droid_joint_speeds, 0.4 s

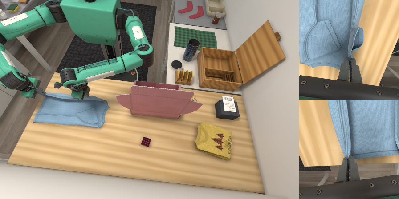R joints 91 42 -91 91 -80 97 -41, 615 -237 68, -21 1 -98, 98 0 -21, 3. L joints 102 23 -96 85 107 -92 -28, 622 67 134, -13 0 -99, -99 1 13, 4. Torso joints 513. Base. Camera 991 431 888, -46 1 -89, -10 99 7

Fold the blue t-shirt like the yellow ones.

[-0.02, -0.11, 0.00, -0.24, 0.05, 0.08, -0.12, 0.95, -0.05, -0.16, -0.04, -0.45, 0.03, -0.07, -0.29, 0.95, 0.000, 0.000, 0.000, 0.000]
